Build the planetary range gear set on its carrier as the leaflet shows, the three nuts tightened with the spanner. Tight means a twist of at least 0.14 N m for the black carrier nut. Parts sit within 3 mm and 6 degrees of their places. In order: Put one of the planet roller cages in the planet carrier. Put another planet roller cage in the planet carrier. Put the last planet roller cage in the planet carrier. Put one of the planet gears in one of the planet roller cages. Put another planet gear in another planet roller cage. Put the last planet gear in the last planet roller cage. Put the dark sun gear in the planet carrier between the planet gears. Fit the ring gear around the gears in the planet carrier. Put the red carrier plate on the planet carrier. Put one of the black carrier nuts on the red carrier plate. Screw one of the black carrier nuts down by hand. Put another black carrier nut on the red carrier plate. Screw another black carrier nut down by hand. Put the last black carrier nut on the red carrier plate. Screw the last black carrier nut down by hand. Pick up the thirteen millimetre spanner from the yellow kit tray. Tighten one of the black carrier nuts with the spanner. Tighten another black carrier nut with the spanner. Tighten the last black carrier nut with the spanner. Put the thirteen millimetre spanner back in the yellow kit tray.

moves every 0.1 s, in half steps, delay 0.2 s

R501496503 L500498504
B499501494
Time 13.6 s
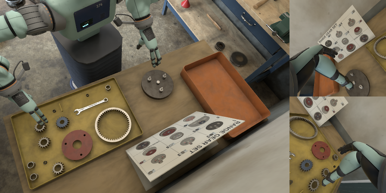C564 R421672308500600500566500424080t513490603i518589604m503590605e341649356 L518645359500600500434500575081t513510603i518411604m503410605e551610435

L501496503 B496503479
B493506462
B491508450
B491508445
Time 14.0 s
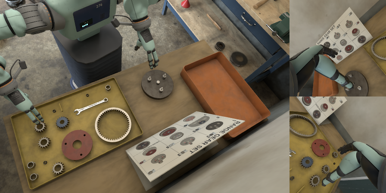C564 R413673311500600500561500421080t513490603i518589604m503590605e336649364 L513646356500600501439499579081t513510603i518411604m503410605e550609430

B491508449
R502498501 B493506461
B496503478
hold
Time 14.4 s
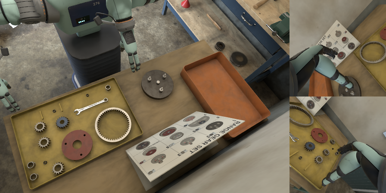C564 R393672323500600500548500412080t513490603i518589604m503590605e325649385 L498645353500600500451500587081t513510603i518411604m503410605e546610419

hold
hold
hold
hold
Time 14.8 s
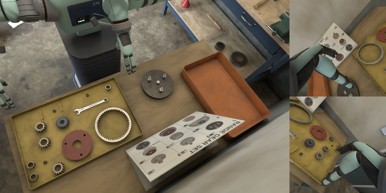C564 R391672323500600500547500412080t513490603i518589604m503590605e324649387 L498646351500600500453500588081t513510603i518411604m503410605e546610418

hold
hold
hold
hold
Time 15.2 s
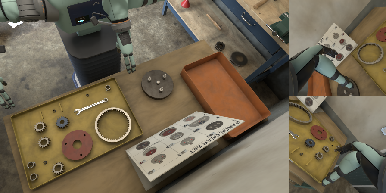C564 R391672323500600500547500412080t513490603i518589604m503590605e324649387 L498645352500600500453500588081t513510603i518411604m503410605e546610418

hold
Ri501500500m501500500
Ri502500500
Rm502500500
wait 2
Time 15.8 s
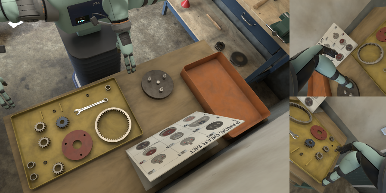C564 R391672323500600500547500412080t513490603i520589604m505590605e324649387 L498645352500600500453500588081t513510603i518411604m503410605e546610418

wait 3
R502498502
R505500503501502496500
R510504502504504493500e501510494
R512508503504504491500e505522489
R518510502505506489500e503528488
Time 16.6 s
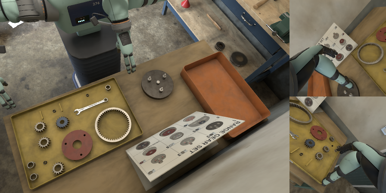C564 R392673323502600501546500411080t513490603i520589604m506590605e324650387 L498645352500600500453500588081t513510603i518411604m503410605e546610418

R524514501506506485500e506530485
R535518500508506481500e509534479 Le498502498
R545520502511506480500e514542473
R554520504511506478500e520546468
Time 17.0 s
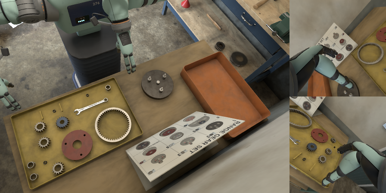C564 R397676323512599505542500409080t513490603i520589604m506590605e325656383 L497645352500600500453500588081t513510603i518411604m503410605e546610418

R567518505514504474500e525544463
R578518508516500475500e533546454
R591516515516498475500e540548450
R606510522518496475500e550542442
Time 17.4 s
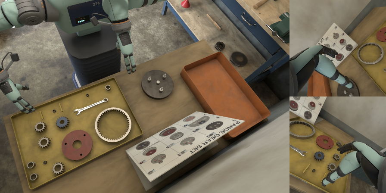C564 R411681324529594515539502408080t513490603i520589604m506590605e331666375 L498645352500600500453500588081t513510603i518411604m503410605e546610418

R616504531519492478500e560536434
R624498541519490482500e569530430
R628494552518486484500e578518428
R629488564515484487500e586504427
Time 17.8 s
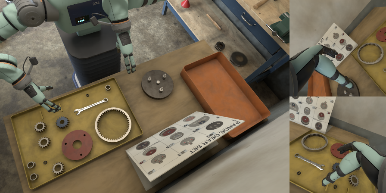C564 R435684329543585530544509411080t513490603i520589604m506590605e344673361 L498645352500600500453500588081t513510603i518411604m503410605e546609418

R624486575514482493500e594490429
R616486586510480500500e601474433
R604490593505480505500e600458441
R589496594502482509500e598444448
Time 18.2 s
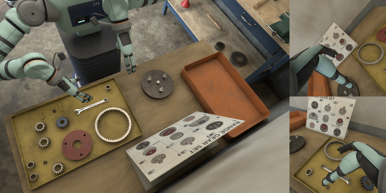C564 R463682344542578545556517419080t513490603i520589604m506590605e364670345 L498645352500600500452500588081t513510603i518411604m503410605e546609418

R574502591497484512500e598430459
R557508585492488517500e595420470
R539514572489490520500e590410484
R526520559485494521500e581406494
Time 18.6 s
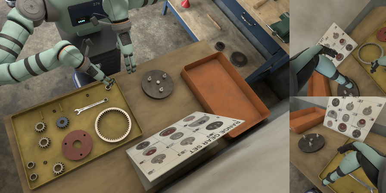C564 R481683364529582550564522426080t513490603i520589604m506590605e386654335 L498645352500600500452500588081t513510603i518411604m503410605e546609418

R513522542481498520500e571408504
R503520523477502519500e566402517
R494518509473504519500e558408524
R487514493474506517500e546412531
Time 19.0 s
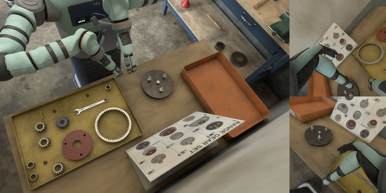C564 R485689374514591539563523426080t513490603i520589604m506590605e403633336 L498645352500600500453500588081t513510603i518411604m503410605e546609418

R484510482474510515500e538420533
R483504476475510511500e531428536
R484498472475510509500e526434537
R482494471478510507500e523446536
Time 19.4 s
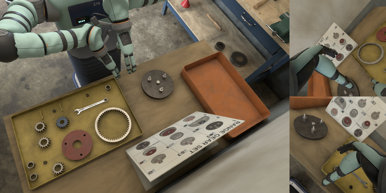C564 R482693371505598520556514418080t513490603i520589604m506590605e411615344 L498645352500600500453500588081t513510603i518411604m503410605e546609418

R483492474480510506500e516456530
R487492477485508505500e513466525
R492490482489506504500e510476521
R494492490493504503500e506486512
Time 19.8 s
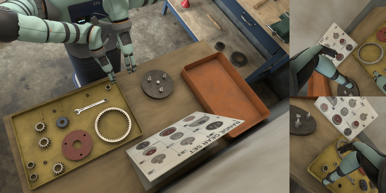C564 R479692364501600505549503413080t513490603i520589604m506590605e414605350 L498645352500600500453500588081t513510603i518411604m503410605e546609418

R497496497496502501500e503496503
Re504500501
hold
hold
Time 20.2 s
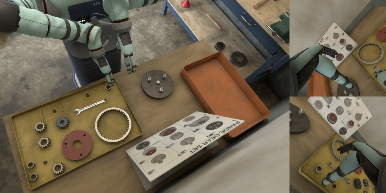C564 R478691361500600500547500412080t513490603i520589604m506590605e415602352 L498645352500600500453500588081t513510603i518411604m503410605e546609418

hold
hold
R497496503
R497494505
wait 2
